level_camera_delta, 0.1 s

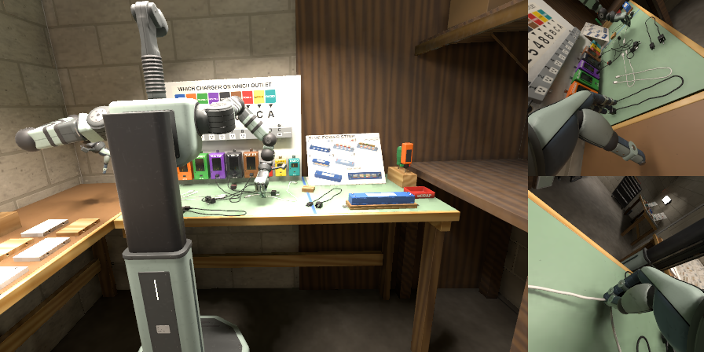R -21 405 1177, 0 100 0, -41 0 -91, 0, tips 13 36 104, 20 38 104, 5 38 105, -8 36 47. L -741 273 1273, 1 100 0, -92 1 -39, 81, tips 13 10 103, 18 -89 104, 3 -90 105, -11 -90 102. Base. Camera 447, -1 25 97, 100 5 0

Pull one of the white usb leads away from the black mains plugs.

R508500474500500500500t507541471i493482489m497479484r500500500 L500500500 B500500500
